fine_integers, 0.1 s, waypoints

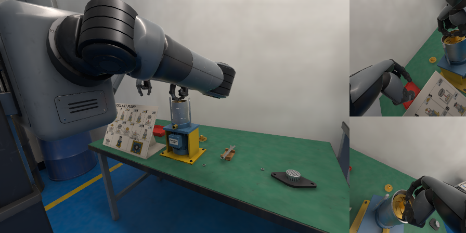R 574 11 304, 0 -1 -100, 95 -31 0, 1, tips 17 33 107, 25 56 109, 6 44 68, -13 40 60. L 553 255 340, 1 1 -100, -97 26 0, 12, tips 17 -27 124, 25 -66 125, 6 -44 75, -13 -40 66. Base. Camera -95 -498 456, 74 61 -27, 62 -78 -8
57391,1135,30353,25344,18422,-123,97,1708,3267,10729,2477,5623,10912,560,4403,6821,-1326,4047,6021,55333,25498,33966,-19032,24866,73,1194,1664,-2660,12368,2527,-6649,12518,560,-4360,7452,-1312,-4037,6635,0,0,0

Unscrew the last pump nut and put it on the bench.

57430,1017,30237,22708,21644,-120,0,1777,3639,10551,2476,5308,10783,560,4403,6612,-1324,4145,5911,55312,25484,33971,-19001,24899,97,1136,1663,-2696,12317,2532,-6607,12545,560,-4414,7386,-1331,-4038,6550,2,-2,5
